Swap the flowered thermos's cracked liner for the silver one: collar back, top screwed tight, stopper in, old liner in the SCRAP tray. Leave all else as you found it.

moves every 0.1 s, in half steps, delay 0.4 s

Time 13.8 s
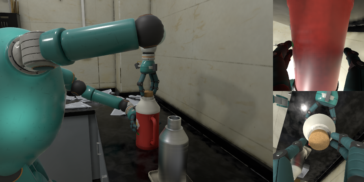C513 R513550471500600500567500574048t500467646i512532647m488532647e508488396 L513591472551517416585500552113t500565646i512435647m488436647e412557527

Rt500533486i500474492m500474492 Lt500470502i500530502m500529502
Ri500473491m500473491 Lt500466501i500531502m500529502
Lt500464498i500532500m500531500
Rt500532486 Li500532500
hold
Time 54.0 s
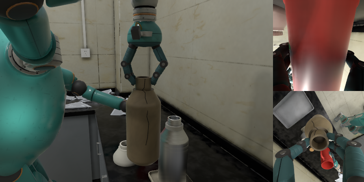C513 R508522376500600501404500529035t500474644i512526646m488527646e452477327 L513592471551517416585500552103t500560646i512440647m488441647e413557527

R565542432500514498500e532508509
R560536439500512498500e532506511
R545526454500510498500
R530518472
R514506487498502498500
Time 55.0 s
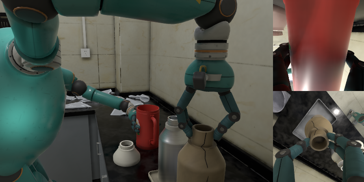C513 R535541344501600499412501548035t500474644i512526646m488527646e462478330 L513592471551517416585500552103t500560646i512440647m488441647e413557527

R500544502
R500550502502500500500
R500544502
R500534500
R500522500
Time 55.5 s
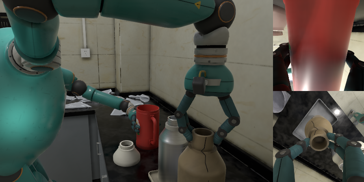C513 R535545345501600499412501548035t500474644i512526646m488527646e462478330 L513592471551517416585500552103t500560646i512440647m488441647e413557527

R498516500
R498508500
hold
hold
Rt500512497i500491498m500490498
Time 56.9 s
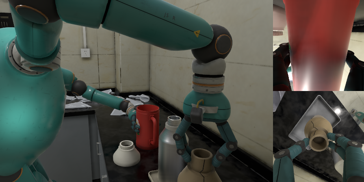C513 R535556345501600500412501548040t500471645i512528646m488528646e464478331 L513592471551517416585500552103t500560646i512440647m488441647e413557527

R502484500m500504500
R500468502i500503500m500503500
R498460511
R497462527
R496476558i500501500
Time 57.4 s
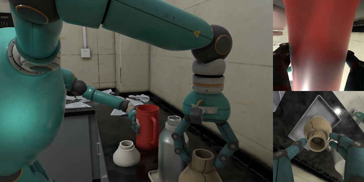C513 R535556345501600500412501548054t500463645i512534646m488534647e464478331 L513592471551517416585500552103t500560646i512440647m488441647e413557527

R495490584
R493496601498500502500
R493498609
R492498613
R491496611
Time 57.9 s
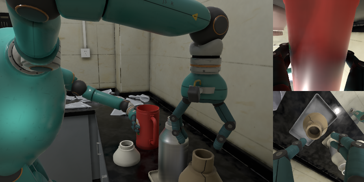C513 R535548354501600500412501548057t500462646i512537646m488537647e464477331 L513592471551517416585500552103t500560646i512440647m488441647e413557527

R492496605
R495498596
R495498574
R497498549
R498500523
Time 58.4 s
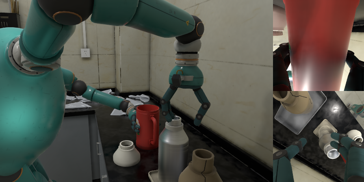C513 R533547381500600499412501548058t500462646i512537647m488537647e473478337 L513592471551517416585500552103t500560646i512440647m488441647e413557527

R499500506
hold
hold
hold
R502518500
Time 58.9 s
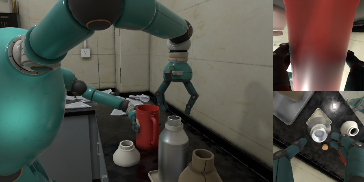C513 R532546399500600500412500548058t500462646i512537647m488537647e482479344 L513592471551517416585500552103t500560646i512440647m488441647e413557527

R502536500t500504500i500496500m500496500
R500542498t500512500i500488500m500488500
R498536498t500512500m500488500
R498522500t500502500i500499500m500498500
Rt500506498i500496499m500495499
Rt500511496i500492498m500492498
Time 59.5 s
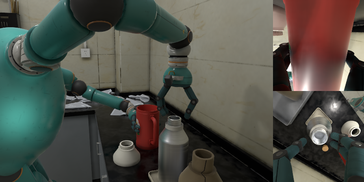C513 R532551399500600500412500548055t500464646i512536647m488535647e483480344 L513592471551517416585500552103t500560646i512440647m488441647e413557527

Rt500518495i500486497m500486497
Rt500516495i500487497m500487497
Rt500516495i500487496m500486496
Ri500487497
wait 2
R500482500
R500462500
R494444509
R483432519
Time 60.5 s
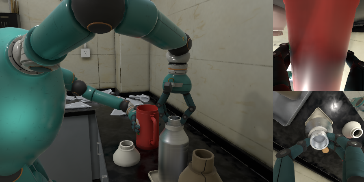C513 R532555399500600500412500548035t500474645i512526646m488526646e483481344 L513592471551517416585500552103t500560646i512440647m488441647e413557527

R471418532
R463410543
R460406548
R460406552e515480526
R466412563
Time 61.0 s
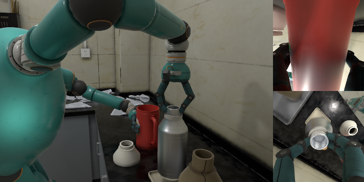C513 R529542402500600500412500548035t500474645i512526646m488526646e482479344 L514592471551517416585500552103t500560646i512440647m488441647e413557527

R473422576
R481436589
R489446599
R492460605
R493470609e537478597
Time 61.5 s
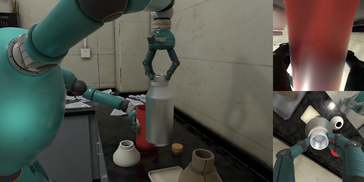C513 R520520415501600500412500548035t500474645i512526646m488526646e485475349 L513592471551517416585500552103t500560646i512440647m488441647e413557527

R493480611e528476601
R493488611
R494494605
R494498594
R494498572
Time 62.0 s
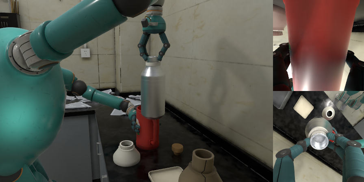C513 R516507442500600500412500548035t500474645i512526646m488526646e497469373 L513592471551517416585500552103t500560646i512440647m488441647e413557527

R496498545
R500496520
hold
hold
hold
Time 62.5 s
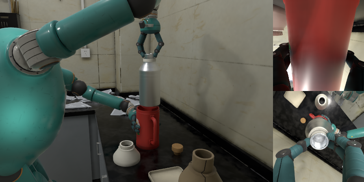C513 R514506469500600500412500548035t500474645i512526646m488526646e501467398 L513592471551517416585500552103t500560646i512440647m488441647e413557527

R498500500500498500500
R498502500500492500500
R498506500500486502500
R498508500500482502500
R498508500500482502500
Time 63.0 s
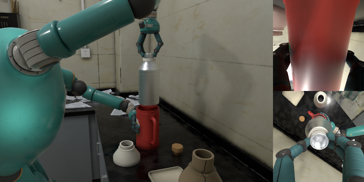C513 R514505471500600500412500548035t500474645i512526646m488526646e501467400 L513592471551517416585500552103t500560646i512440647m488441647e413557527

R498508500500482500500e500500500
R500508500500482500500
R500506500500482500500
R500508500500482500500
R498508500500482500500
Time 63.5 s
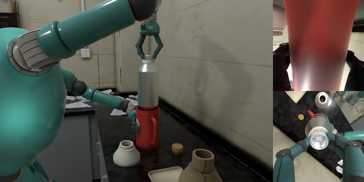C513 R514508472499600500406499535035t500474645i512526646m488526646e502469400 L513592471551517416585500552103t500560646i512440647m488441647e413557527

R500508500500482500500
R500508500500482500500
R500508500500482500500
R498508500500482500500
R498508500500482500500i500486496
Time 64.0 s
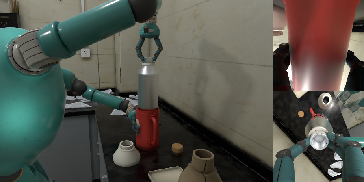C513 R514511472499600500402499518035t500474645i512526646m488526646e503470400 L513592471551517416585500552103t500560646i512440647m488441647e413557527

R500508500500482500500
R500508500500484500500
R500504500500490500500
hold
hold
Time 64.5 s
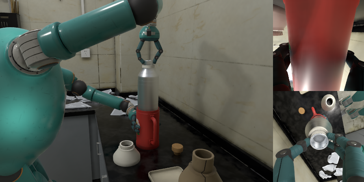C513 R514513472499600499400499503035t500474645i512526646m488526646e503472400 L513592471551517416585500552103t500560646i512440647m488441647e413557527

R498514500e499498494
R498532500
R500550498
R500562498
R500568500
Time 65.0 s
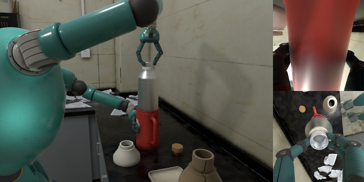C513 R514515472499600499400499495035t500474645i512526646m488526646e504473400 L513592471551517416585500552103t500560646i512440647m488441647e413557527

R500566500
R498566500
R498568500e505524495
R500566500e506522497
R500560500e506524497
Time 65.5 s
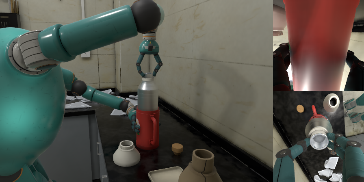C513 R514530472499600499400499495035t500474645i512526646m488526646e505478398 L513592471551517416585500552103t500560646i512440647m488441647e413557527

R498550498e504522499
R500530500502500500500
R500522500
R498518500
R500508500
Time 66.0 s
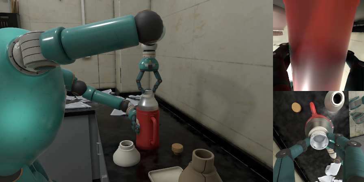C513 R513550472499600499400499494035t500474645i512526646m488526646e507487398 L513592471551517416585500552103t500560646i512440647m488441647e413557527

hold
hold
R500504498t500512497i500489497m500490498
Rt500504499i500496499m500497499
Rt500499500i500501500m500501500
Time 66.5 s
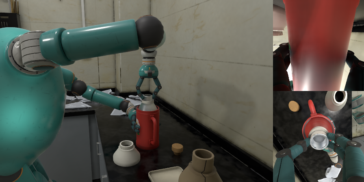C513 R513555472500600500400500494035t500474645i512526646m488526646e508489398 L513592471551517416585500552103t500560646i512440647m488441647e413557527

R502502500t500498500i500502500m500502500
Rt500497500i500503500m500503500
R500502500m500502500
R500498500t500496500i500504500m500504500
R500482500t500488500i500511500m500512500
R498466498t500485500i500514500m500514500
R489460486
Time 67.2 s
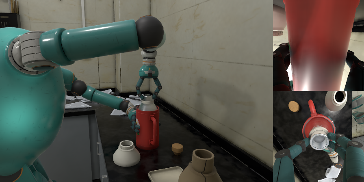C513 R514555472500600499400499494041t500471645i512529646m488529646e508489398 L513592471551517416585500552103t500560646i512440647m488441647e413557527

R478466469
R462482448
R452504433e489486435
R452538433
R457566443
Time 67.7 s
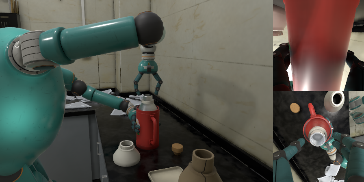C513 R512548470500600500400500495068t500457645i512542647m488542646e507486396 L513592471551517416585500552103t500560646i512440647m488441647e413557527

R463586450
R468592457
R468596459
R468594459
R471586460e499530482
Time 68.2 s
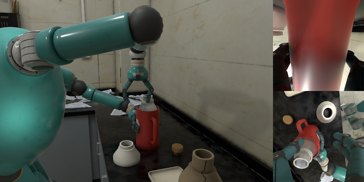C513 R499560452500600500400500494071t500456645i512544646m488544646e505488379 L513592471551517416585500552103t500560646i512440647m488441647e413557527

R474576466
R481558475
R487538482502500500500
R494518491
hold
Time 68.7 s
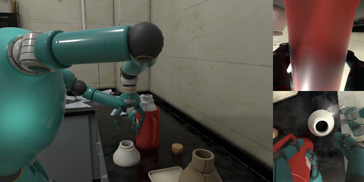C513 R491584441500600499400500494071t500456645i512544646m488544646e505498374 L513592471551517416585500552103t500560646i512440647m488441647e413557527

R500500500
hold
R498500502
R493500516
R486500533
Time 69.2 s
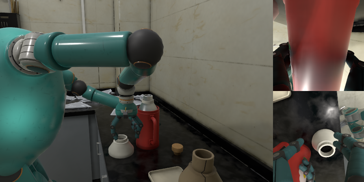C513 R489590439500600500400500494071t500456645i512544646m488544646e504500372 L513592471551517416585500552103t500560646i512440647m488441647e413557527

R478500549
R474500557
R476500551
R484500535
R491500518
hold
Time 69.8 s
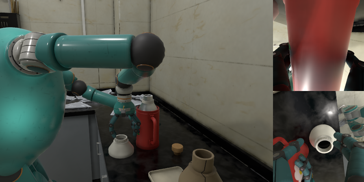C513 R486590446500600500400500494071t500456645i512544646m488544646e506503379 L513592471551517416585500552103t500560646i512440647m488441647e413557527

hold
hold
hold
R500518500
R500536502t500505500i500496500m500496500
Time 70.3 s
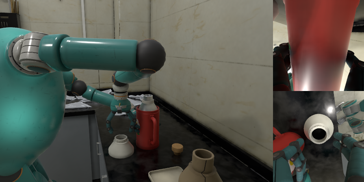C513 R482590454500600500400500494071t500456645i512544646m488544646e508505388 L513592471551517416585500552103t500560646i512440647m488441647e413557527

R500542502t500512500i500488500m500488500
R500536502i500488500m500488500e500516512
R500522500t500503500i500498500m500498500
Rt500505500i500497500m500496500
Rt500509499i500494499m500493499
R500500500498500500500t500512498i500491499m500491499
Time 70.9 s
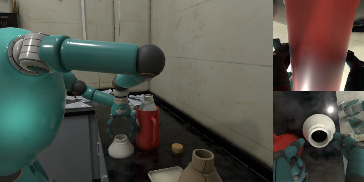C513 R482596454500600500400500494064t500460645i512540647m488540646e508509389 L513592471551517416585500552103t500560646i512440647m488441647e413557527

Rt500513497i500490498m500489498
R500500500500500500500
Ri500490498m500489498
Rt500512498
hold
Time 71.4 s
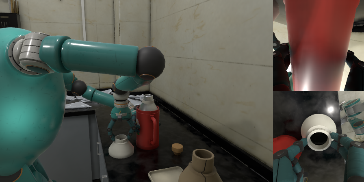C513 R482599454500600499400500494052t500466645i512535647m488535646e508510391 L513592471551517416585500552103t500560646i512440647m488441647e413557527

hold
R500482500
R500462500
R500444500500494500500
R500430500500488500500
R502410500500482500500
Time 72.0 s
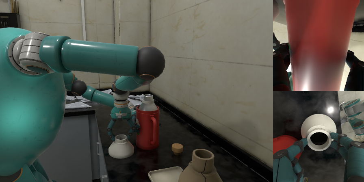C513 R482598454500600500400500494051t500466645i512534646m488535646e508510390 L513592471551517416585500552103t500560646i512440647m488441647e413557527

R502394500500478500500
R500388500500478500500
R500390500498478500500
R502390502498476500500e488438490
R507390503500476500500e486442488
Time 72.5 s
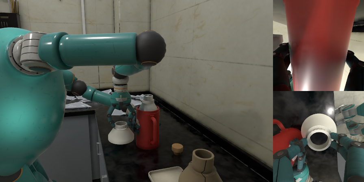C513 R483575454500600500402500482051t500466645i512534646m488535646e508496386 L513592471551517416585500552103t500560646i512440647m488441647e413557527

R520394511500474500500e487452494
R536404522500472500500e491464508
R559424536500470500500e500482520
R579448547498470502500e506496535
R591472553500472500500e508502545
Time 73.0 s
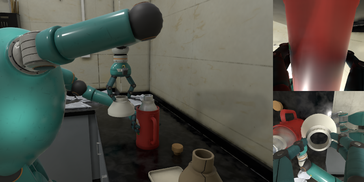C513 R484545455500600500408500460051t500466645i512534646m488535646e504481383 L513592471551517416585500552103t500560646i512440647m488441647e413557527

R593492553502476498500e508508547
R577514543500482498500
R557530533500486500500
R532544519
R513552506502498498500
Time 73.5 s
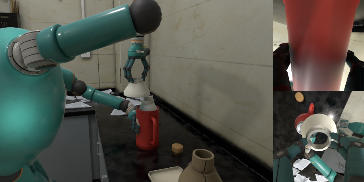C513 R503532466499600500421499439051t500466645i512534646m488535646e505479390 L513592471551517416585500552103t500560646i512440647m488441647e413557527

R504548501
R500538500
R498522500
R500508500
hold
